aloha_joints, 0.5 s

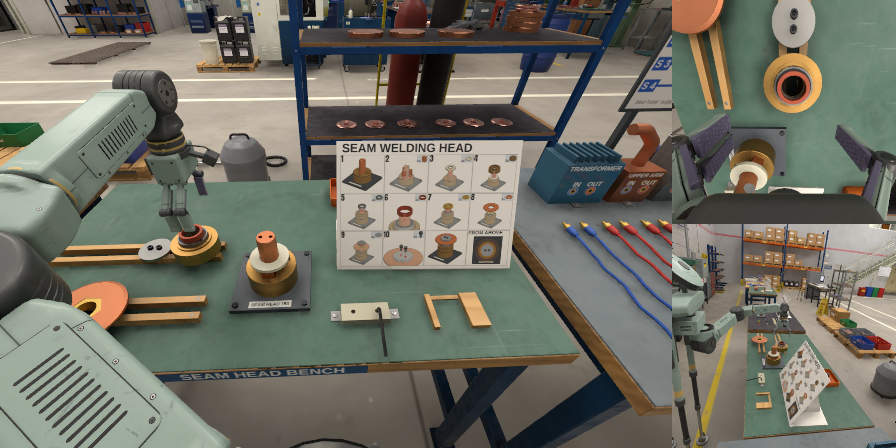R joints -64 108 86 70 74 100 83, 762 274 151, -1 -1 -100, 100 -2 -1, 120. Torso joints 618. Base. Head -4 40. Camera 241 -5 537, 76 -5 -64, -6 -100 0
[-1.111, 1.877, 1.500, 1.214, 1.293, 1.747, 1.449, 1.00, 0.618, 0.000, 0.000, 0.000, -0.062, 0.699]

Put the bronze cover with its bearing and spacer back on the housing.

[-1.090, 1.797, 1.563, 1.133, 1.369, 1.674, 1.534, 1.00, 0.618, 0.000, 0.000, 0.000, -0.064, 0.699]
